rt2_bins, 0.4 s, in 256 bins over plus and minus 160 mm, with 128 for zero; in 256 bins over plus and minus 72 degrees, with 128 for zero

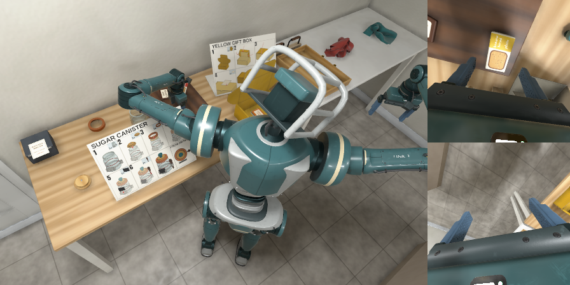R 346 -461 400, 0 0 -100, 0 100 0, 110. L 403 437 107, 1 1 -100, -65 -76 -1, 84. Base. Camera -498 112 1159, 57 7 -82, 22 -97 7

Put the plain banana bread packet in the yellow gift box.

0 128 128 128 128 128 128 0 127 126 112 128 128 128 61 128 128 128
